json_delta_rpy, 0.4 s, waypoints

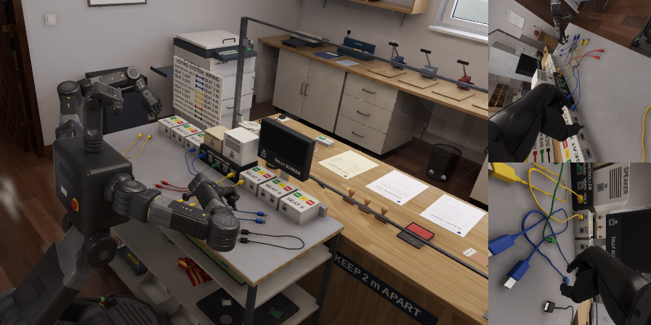R 464 -264 919, 34 -53 -78, 84 55 0, 14, tips 15 26 124, 15 66 125, 6 43 74, -10 40 66, -21 39 59. L 507 401 1073, 34 0 -94, 0 100 0, 20, tips 15 -22 125, 15 -71 125, 6 -43 74, -10 -40 66, -21 -39 60. Base. Camera -513 -1277 1941, 62 62 -49, 74 -67 9

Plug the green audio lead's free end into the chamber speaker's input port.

{"right": {"position": {"x": 5.4, "y": 25.1, "z": 10.9}, "rotation": {"roll": -2.0, "pitch": -1.3, "yaw": 17.2}, "grip": 0.15, "thumb": {"thumb_x": 0.0, "thumb_y": 0.0, "thumb_z": 1.0}, "index": {"index_x": 0.0, "index_y": 1.0, "index_z": 0.0}, "middle": {"middle_x": 0.0, "middle_y": 0.5, "middle_z": 1.3}, "ring": {"ring_x": 0.0, "ring_y": 0.0, "ring_z": 1.0}, "little": {"little_x": -0.1, "little_y": -0.4, "little_z": 0.8}}, "left": {"position": {"x": -0.1, "y": 0.1, "z": 0.0}, "thumb": {"thumb_x": 0.1, "thumb_y": 0.2, "thumb_z": 0.0}, "index": {"index_x": -0.4, "index_y": -0.7, "index_z": 0.1}, "middle": {"middle_x": 0.0, "middle_y": 0.0, "middle_z": 0.1}, "little": {"little_x": 0.6, "little_y": -0.1, "little_z": -0.1}}, "base": {"forward": -0.1, "left": 0.0, "turn_left": 0.0}}
